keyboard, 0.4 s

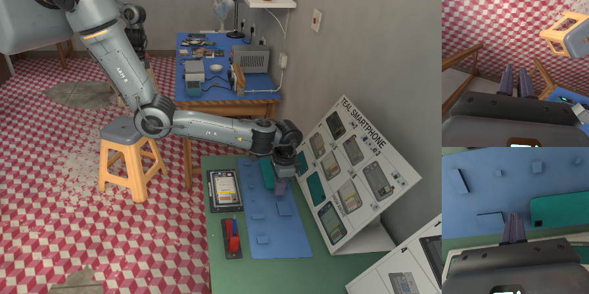R 203 689 742, 3 100 0, -10 0 99, 0. L -325 585 1260, 0 100 -1, -31 1 95, 15. Base. Camera 721, 2 58 82, 100 -3 0

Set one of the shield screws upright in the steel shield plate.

R> r12 s1
